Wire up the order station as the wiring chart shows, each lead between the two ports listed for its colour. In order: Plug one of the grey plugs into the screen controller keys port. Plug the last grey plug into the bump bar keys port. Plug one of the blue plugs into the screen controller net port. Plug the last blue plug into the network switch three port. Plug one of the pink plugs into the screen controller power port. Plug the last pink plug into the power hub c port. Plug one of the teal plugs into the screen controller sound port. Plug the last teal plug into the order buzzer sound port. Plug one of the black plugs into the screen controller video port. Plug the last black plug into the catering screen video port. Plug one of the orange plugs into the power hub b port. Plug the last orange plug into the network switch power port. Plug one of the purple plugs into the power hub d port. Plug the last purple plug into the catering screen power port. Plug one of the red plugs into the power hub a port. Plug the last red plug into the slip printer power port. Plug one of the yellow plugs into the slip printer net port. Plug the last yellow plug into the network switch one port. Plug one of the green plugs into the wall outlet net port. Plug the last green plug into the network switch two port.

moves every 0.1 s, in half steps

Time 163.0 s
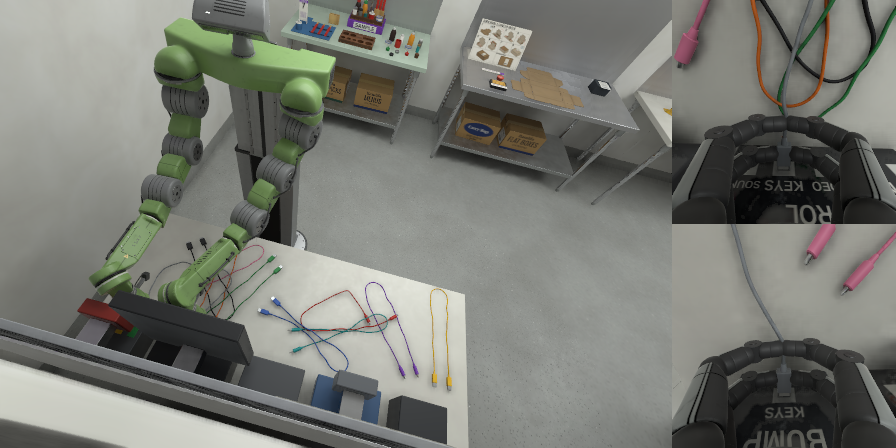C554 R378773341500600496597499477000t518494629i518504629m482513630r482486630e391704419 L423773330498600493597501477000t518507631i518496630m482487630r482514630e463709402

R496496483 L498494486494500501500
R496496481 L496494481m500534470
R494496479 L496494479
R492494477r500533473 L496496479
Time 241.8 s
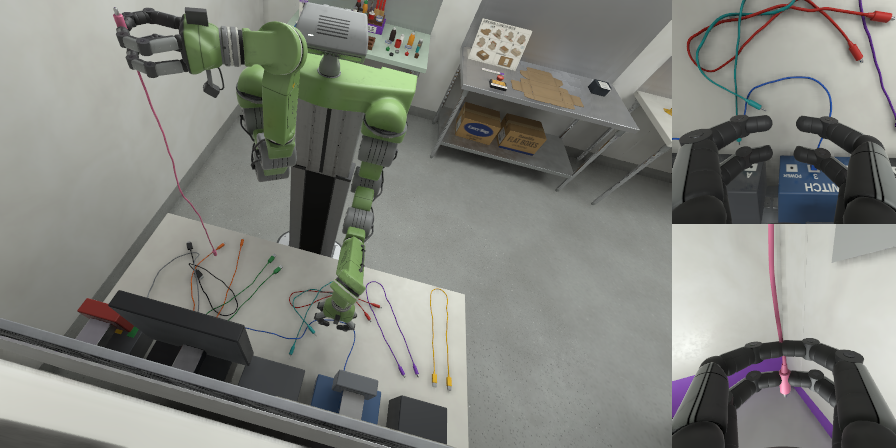C554 R428567380403497476524500403000t518495629i518504629m482511629r482490629e483644414 L536749332499600495597500477023t518519631i518480630m482480631r482519630e552711407

hold
hold
Rt501521482i500469470
hold
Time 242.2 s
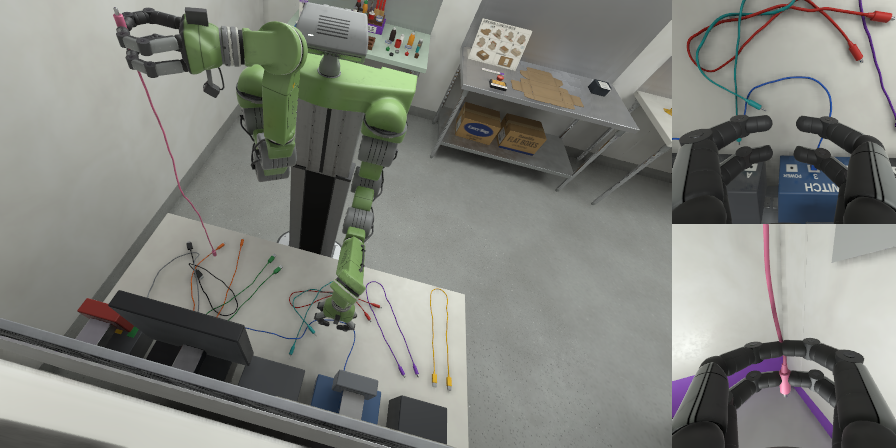C554 R428567380403497476524500403000t518494629i518504629m482511629r482490629e483644414 L536749332499600495597500477023t518519631i518480630m482480631r482519630e552711407

hold
hold
hold
hold
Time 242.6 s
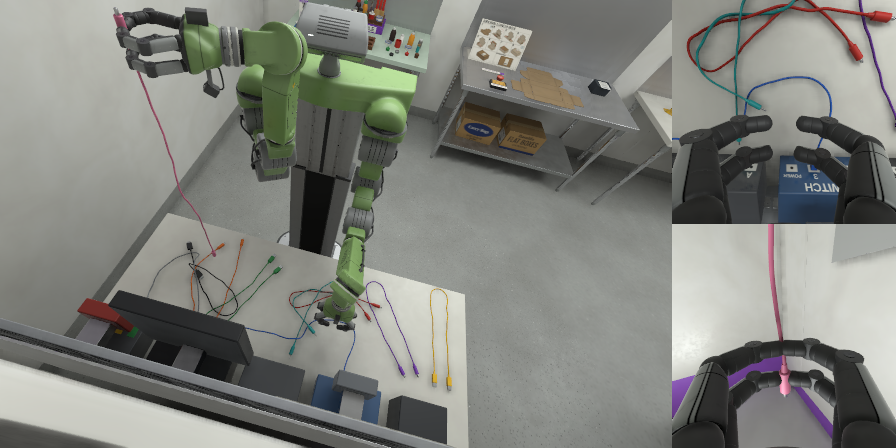C554 R428567380403497476524500403000t518494629i518504629m482511629r482490629e483644414 L536749332499600495597500477023t518519631i518480630m482480631r482519630e552711407

Rt500521481
hold
hold
Rt501522481
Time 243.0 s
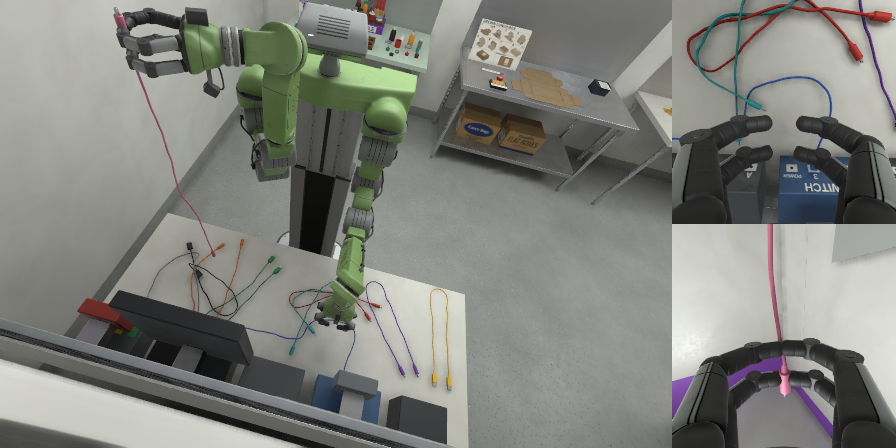C554 R428567380403497476524500403000t517494630i518504629m482511629r482490629e483644414 L536749332499600495597500477023t518519631i518480630m482480631r482519630e552711407

Rr500532473
hold
Ri500468469
Ri500468468m500468473r500532472
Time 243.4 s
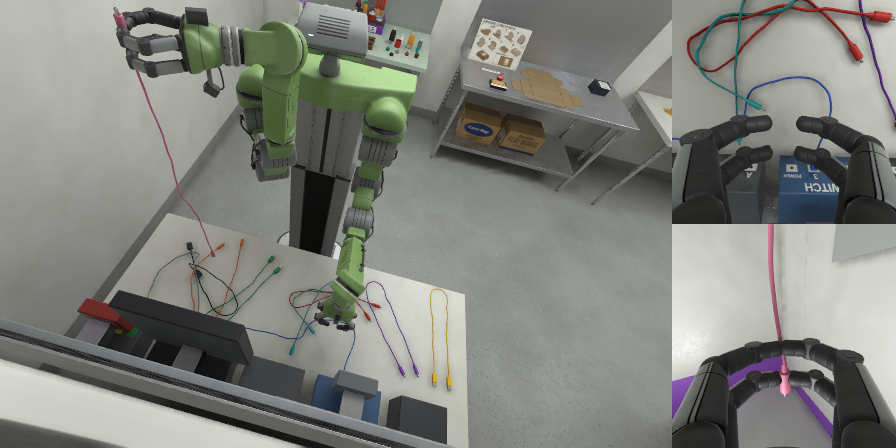C554 R428567380403497476524500403000t517494630i518504630m482511629r482490629e483644414 L536749332499600495597500477023t518519631i518480630m482480631r482519630e552711407

hold
hold
hold
hold
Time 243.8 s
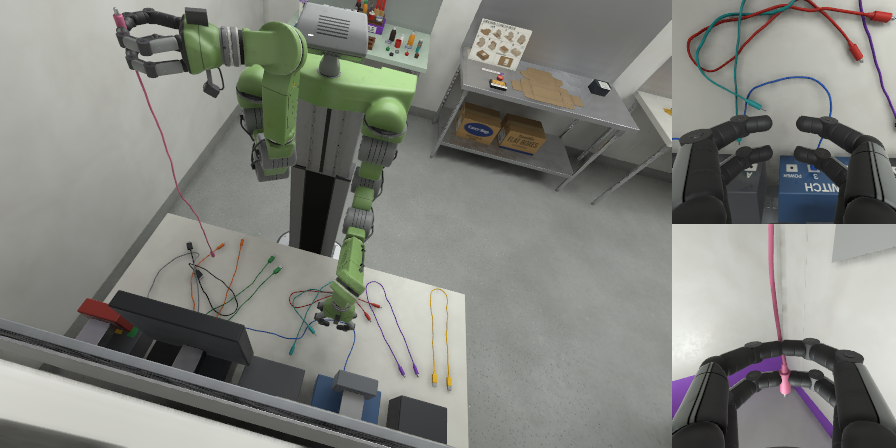C554 R428567380403497476524500403000t517494631i518504630m482511629r482490629e483644414 L536749332499600495597500477023t518519631i518480630m482480631r482519630e552711407

hold
hold
hold
R510502497 L498498504500488500500
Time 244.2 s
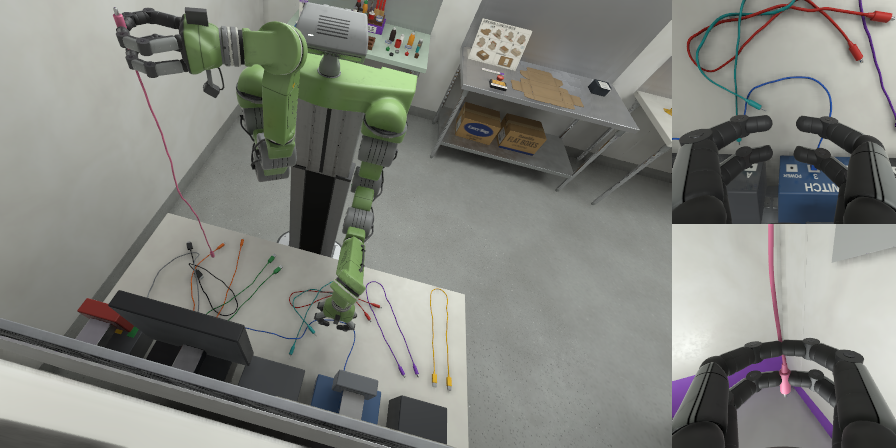C554 R428567380403497476524500403000t517494631i518504630m482511629r482490629e483644414 L536749332499600495597500477023t518519631i518480630m482480631r482519630e552711407

R525506491 L497498506500472500500
R549514479500496498500 L495498508500450500500
R568520469500494496500 L493500509500430500500
R581522463500494496500 L491498511500416500500
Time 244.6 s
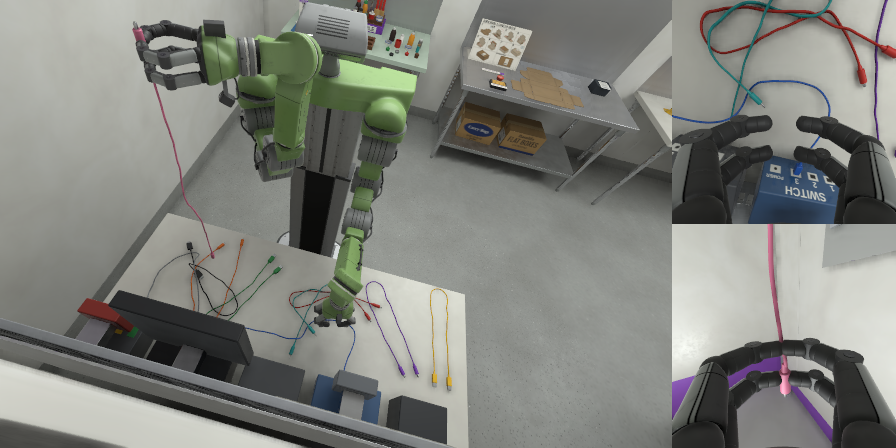C554 R437570376403498474526500403000t517494631i518504630m482511629r482490629e489644414 L535749333500600495599500511023t518519631i518480630m482480631r482519630e551713407

R585522459502494498500 L491498511500412500500
R583524459500494496500 L491498511500414500500
R581524461500494496500 L491498509500420500500
R581524461500494496500 L491498509500440500500
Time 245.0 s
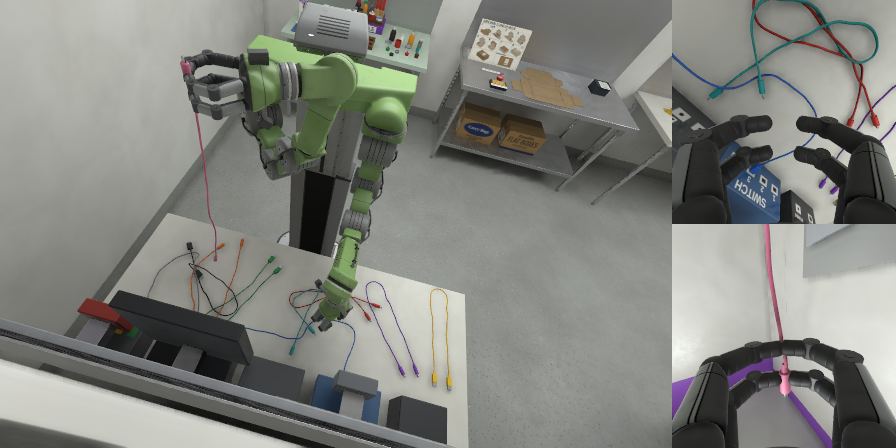C554 R456576366405501470530500405000t517494631i518504630m482511629r482490629e499644414 L534749335503600496574500567023t518519631i518480630m482480631r482519630e550715407

R583524461502494496500 L493498507500462500500
R583522463500494496500 L498498504500482500500
R583522461500492496500
R583524459500492496500
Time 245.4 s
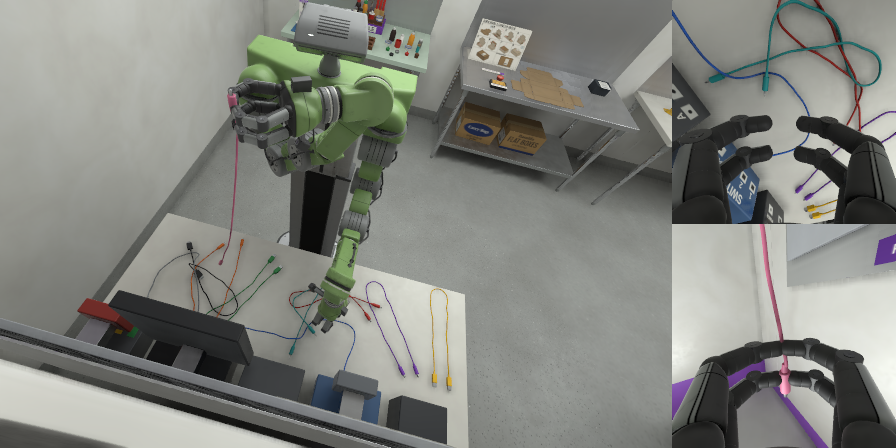C554 R474581357406504466534500406000t517494631i518504630m482511629r482490629e506641415 L533749335504600497561500579023t518519631i518480630m482480631r482519630e549716407

R581524461502492496500 L500498504500500500500
R581524461502492496500
R576526464 L498498504
R557542474500504496500
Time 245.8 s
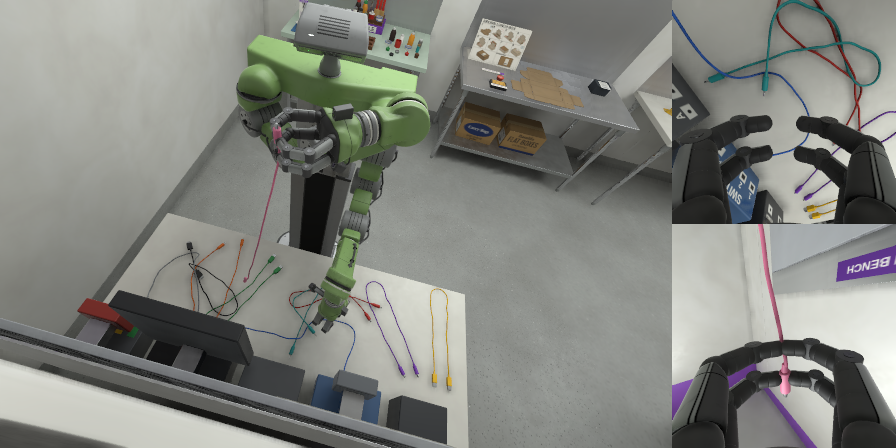C554 R492587348408506462538500408000t517494631i518504630m482511629r482490629e513635415 L533749336504600497561500579023t518519631i518480630m482480631r482519630e549715407

R530556485501516494500
R499562494501524494500
R473558503503526494500
R447546510502522496500e488556464
